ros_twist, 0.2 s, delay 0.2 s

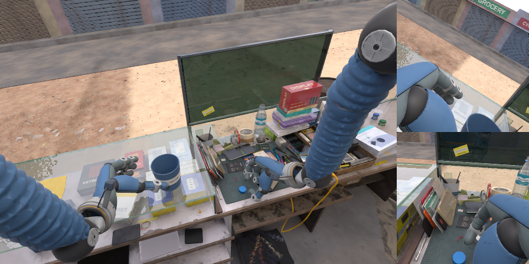R 701 -132 68, 12 46 -88, 98 -19 3, 27, tips 29 38 176, 30 112 178, 11 70 120, -19 64 107. L 724 258 272, 47 -70 -53, -83 -56 0, 153, tips 27 15 197, 37 -164 199, 7 -164 199, -22 -165 194. Camera 205 153 806, 78 -14 -61, -24 -97 -8

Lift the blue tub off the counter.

right_twist: {linear: {x: 0.061, y: 0.026, z: -0.108}, angular: {x: 0.00, y: 0.00, z: 0.00}}
right_gripper: {position: 0.027}
right_thumb: {thumb_x: 0.000, thumb_y: 0.000, thumb_z: 0.000}
right_index: {index_x: 0.000, index_y: 0.000, index_z: 0.000}
right_middle: {middle_x: 0.000, middle_y: 0.000, middle_z: 0.000}
right_ring: {ring_x: 0.000, ring_y: 0.000, ring_z: 0.000}
left_twist: {linear: {x: 0.070, y: -0.099, z: -0.086}, angular: {x: 0.00, y: 0.00, z: 0.00}}
left_gripper: {position: 0.135}
left_thumb: {thumb_x: -0.002, thumb_y: -0.009, thumb_z: 0.001}
left_index: {index_x: 0.000, index_y: 0.015, index_z: 0.000}
left_middle: {middle_x: 0.000, middle_y: 0.015, middle_z: 0.000}
left_ring: {ring_x: 0.000, ring_y: 0.015, ring_z: 0.000}
